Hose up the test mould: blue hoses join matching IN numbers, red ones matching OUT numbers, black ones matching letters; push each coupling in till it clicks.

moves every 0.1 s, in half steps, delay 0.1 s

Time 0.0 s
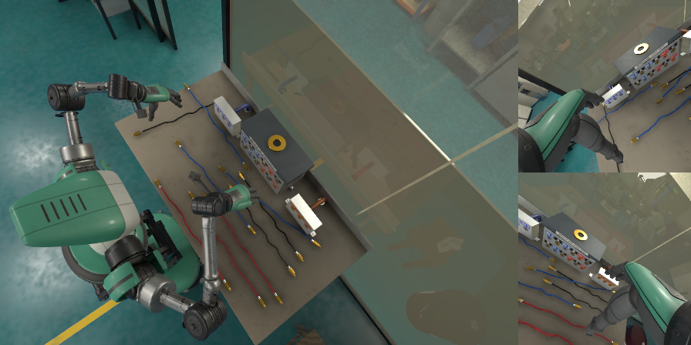C569 R508739310500600500582500557096t515488623i521606624m504606625r487607622l472604602e490735224 L441739393499600500418499443096t515512623i521394624m504394625r487393622l472396602e353737401

hold
R499494499 L499494499
R497482497e509498508 L497482497e515500511
R496466499e512490514 L497466497501500499500e522494515
R496454499501500499500e508476512 L497454497e522480509
R497450497e505472515 L497448497e523474505
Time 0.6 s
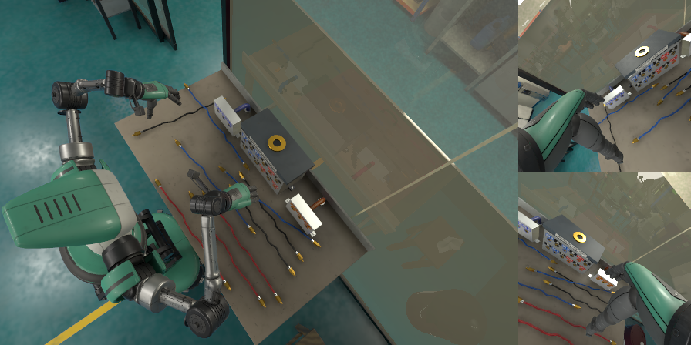C569 R507733310500600500582500558096t515488623i521606624m504606625r487607622l472604602e491734225 L441734393500600500418500442096t515512623i521394624m504394625r487393622l472396602e356737403

R499450499e502468513 L499450499e521472503
R501456501e499466510 L501456501e516472501
R501462501e497468506 L501462501e511472499
R500464500e499470504 L500464500e511474499
R500464500e499468504 L500464500e508472500
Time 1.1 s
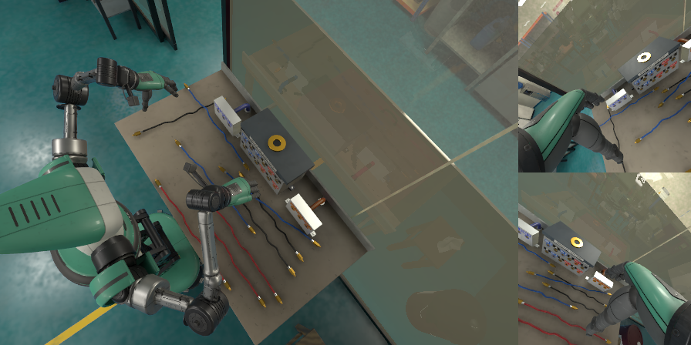C569 R507721310500600500582500558096t515488623i521606624m504606625r487607622l472604602e491725228 L440721392500600500418500442096t515512623i521394624m504394625r487393622l472396602e361729403

R501462501e499466504 L501462501e510470498
R501462501e497466506 L501462501e511472499
R501462501e499468507 L501464501e514474499
R501466501499500501500e499470507 L501466501e518478501
R501472501e502474504 L501472501499500501500e518482501
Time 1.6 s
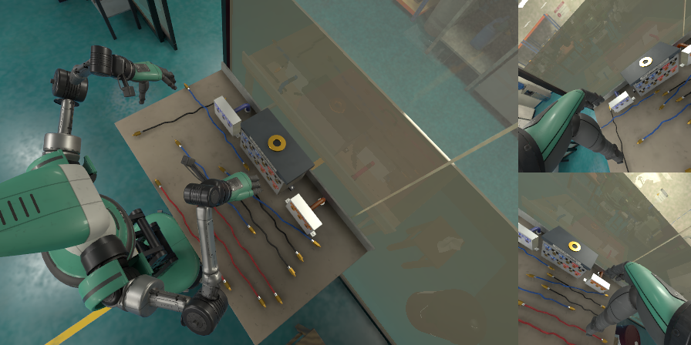C569 R507710310500600500582500558096t515488623i521606624m504606625r487607622l472604602e491716230 L441710393500600500418500443096t515512623i521394624m504394625r487393622l472396602e364722403

R501484501e503484503 L503484500e517492502
R501496501e504496501 L503496500e513502501
L501502501
hold
hold
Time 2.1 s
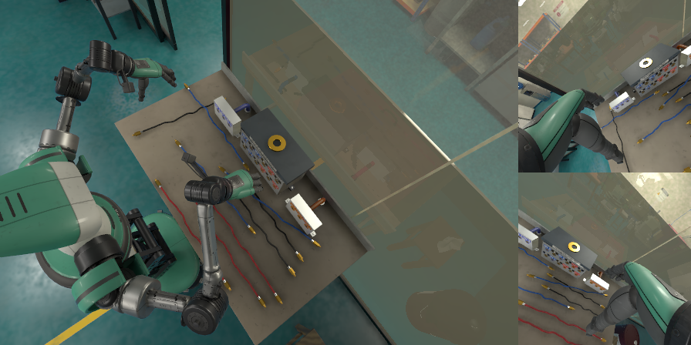C569 R508708310500600500582500557096t515488623i521606624m504606625r487607622l472604602e491713230 L441708393500600500418499443096t515512623i521394624m504394625r487393622l472396602e367720403

hold
hold
Li498500500m500512501r500507501l500501500
Li496500500m500543488r500533498l502518507
Li495500500m501558464r502561474l505549500
Lm502543455r502554453l507562474
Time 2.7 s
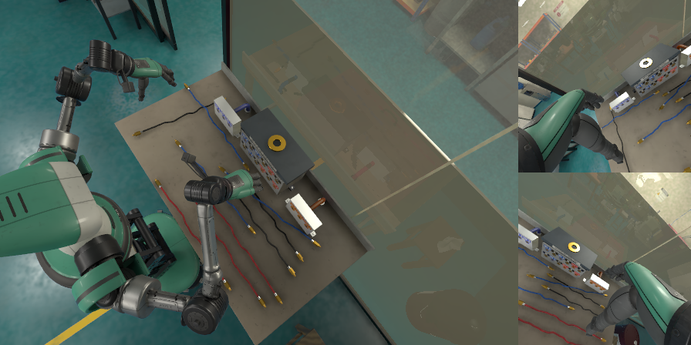C569 R507708310500600500582500558096t515488623i521606624m504606625r487607622l472604602e491713231 L441708393500600500418499443094t515512623i519394624m504412625r487405623l472401604e367720403

Li498500500m502519466r504530452l505543455
Lr502507473l503514462
Lm500502493r500501492l501500480
Lm500501495r500500495
Rm500499500 Ll501500496
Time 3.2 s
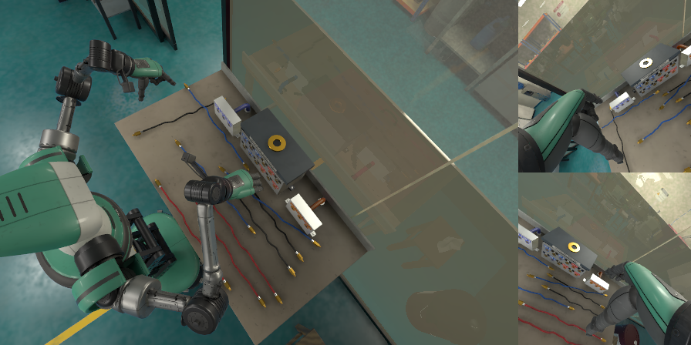C569 R507708310500600500582500558096t515488623i521606624m504606625r487607622l472604602e491713231 L441708393500600500418499443072t515512623i515395624m506456578r490460570l478461563e367720403

Ri498500500m500488501r500494501l500499500 Lr500500498
Ri496500500m500457488r500467498l502482507 Lr500500498
Ri495500500m502442464r502439474l505451500
Rm502457455r502445453l507438474
Ri498500500m502481466r504470452l505457455
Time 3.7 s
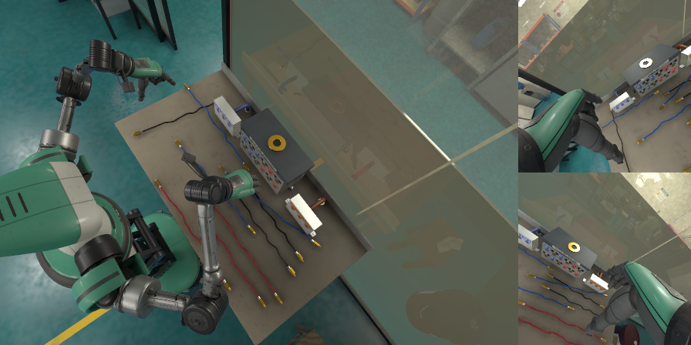C569 R507708310500600500582500558081t515488623i517606624m504562612r486569617l473582609e491713231 L441708393500600500418499443072t515512623i515394624m506457574r490460566l479461559e367720403

Rr502495472l503486462
Rm500498493r500499488l501500480
Rm500500495r500500495
Rl501500496 B500497500
Rm500500499 B500488500
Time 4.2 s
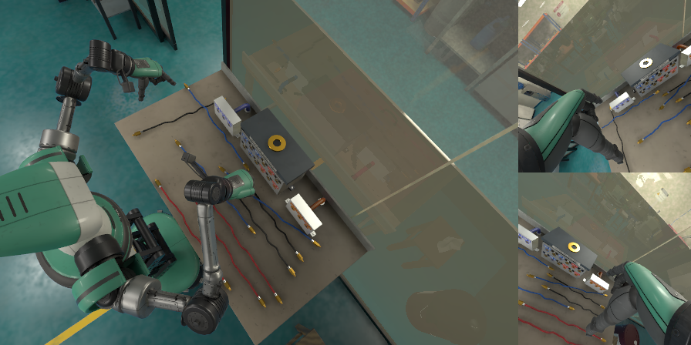C569 R507708310500600500582500558072t515488623i515605624m506544576r490540567l479539561e491713231 L441708393500600500418499443072t515512623i515394624m506457574r490460566l479461559e367720403

Rl500500499 B501477500
B501473500
B501479500
hold
hold
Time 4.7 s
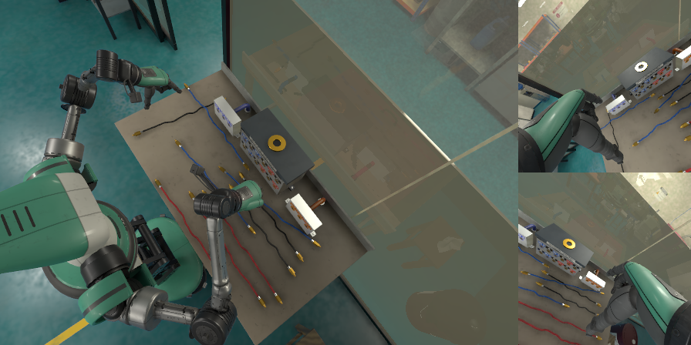C569 R515708301500600500582500557072t515488623i515605624m506544575r490540566l479539560e497713223 L448707384499600500418499443072t515512623i515394624m506457574r490460566l479461559e373720395

hold
hold
hold
hold
hold
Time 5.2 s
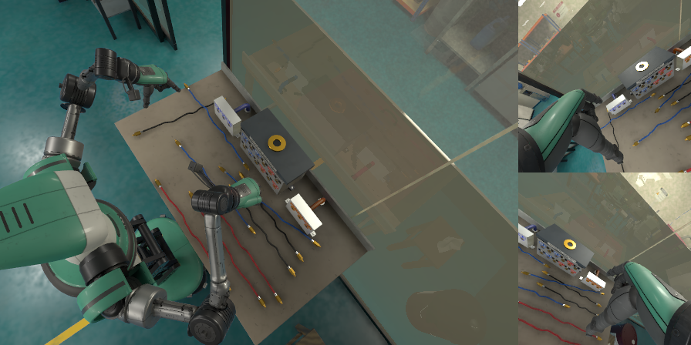C569 R512707304500600499582500558072t515488623i515605624m506544575r490540566l479539560e497713223 L446708387500600499418500442072t515512623i515394624m506457574r490460566l479461559e373720396

hold
hold
hold
hold
R499502501503500503500
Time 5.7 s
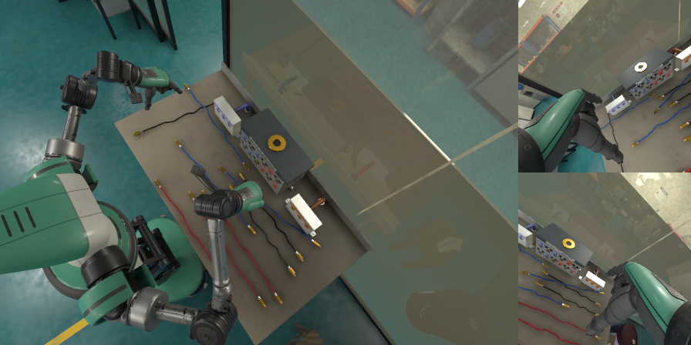C569 R513708302500600500582500558072t515488623i515605624m506544575r490540566l479539560e498713222 L447708385500600500418499443072t515512623i515394624m506457574r490460566l479461559e373720395

R496508510507498507500
R488512522512494511500
R479516535518492516500
R470518545524492524500e505520494
R460520550530492533500e505522491
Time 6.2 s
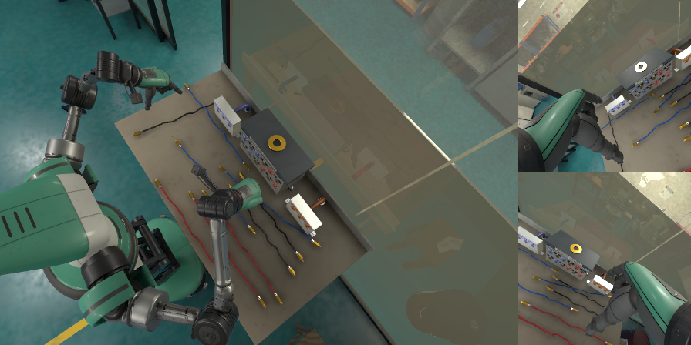C569 R511710307492599509580501561072t515488623i515606624m506544575r490540566l479539560e499716223 L447708385500600500418500443072t515512623i515394624m506457574r490460566l479461559e373720395

R452516553533492541500e507530490
R442510555538492551500e508536494
R436502555541494559500e508542491
R432488551543496569500e507544490
R431474546543498580500e506544484
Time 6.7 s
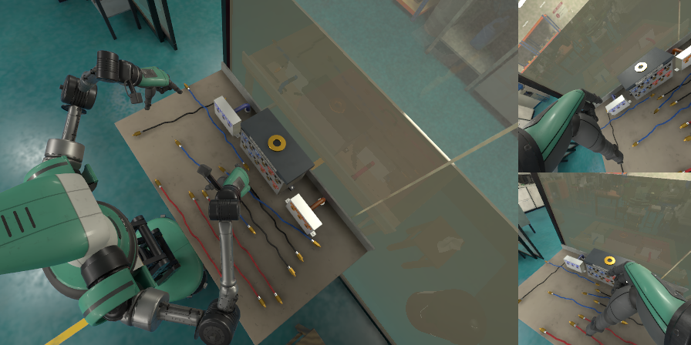C569 R495713323453580537573511568072t515488623i515606624m506544575r490540566l479539560e500724221 L447708385500600500418500443072t515512623i515394624m506457574r490460566l479461559e373720395

R439460537541502591500e502546483
R456444525539504600500
R475434513536506609500
R503430503533506619500e496554478
R534432496530508625500e493548475
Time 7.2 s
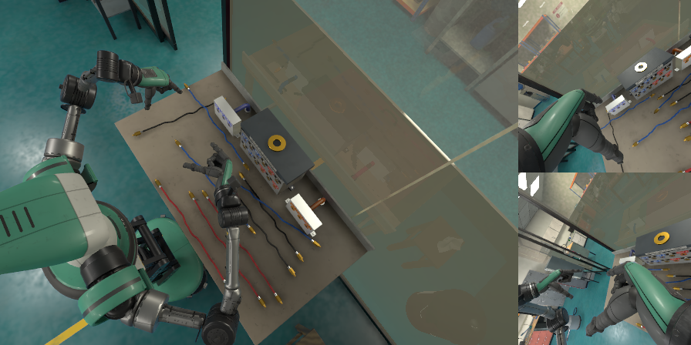C569 R480698333417502556552539576072t515488623i515606624m506544575r490540566l479539560e501736217 L447708385500600500418500443072t515512623i515394624m506457574r490460566l479461559e373720395

R566444490525508628500
R593464481520508632500
R614490476519510634500
R628522473516512634500
R635556471515514632500
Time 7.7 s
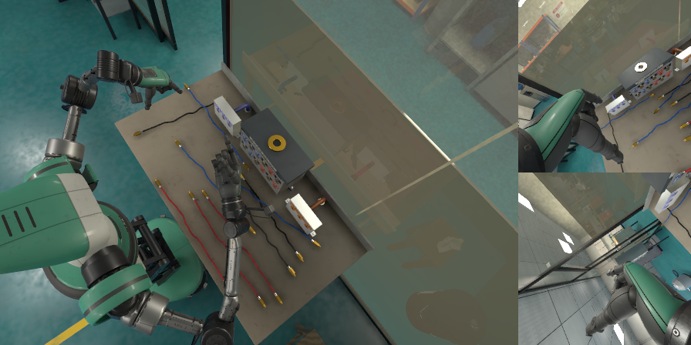C569 R501682330478417551498553585072t515488623i515606624m506544575r490540566l479539560e498749210 L447708385500600500418499443072t515512623i515394624m506457574r490460566l479461559e373720395

R629588468513516628500
R619616465511520621500
R599636460508522616500
R574650457507524609500e480524474
R553656454505528602500
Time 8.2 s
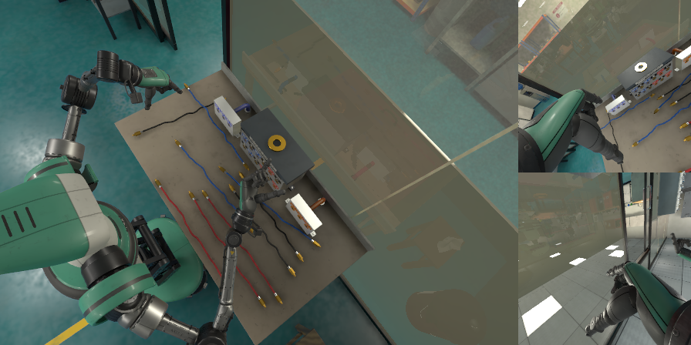C569 R537708320576447536468518593072t515488623i515606624m506544575r490540566l479539560e493756202 L447708385500600500418499443072t515512623i515394624m506457574r490460566l479461559e373720395

R532654450502530593500
R510644450500530584500
R496632451498528574500e485512484
R486616453497526562500e487512485
R478598456495524553500e490506488
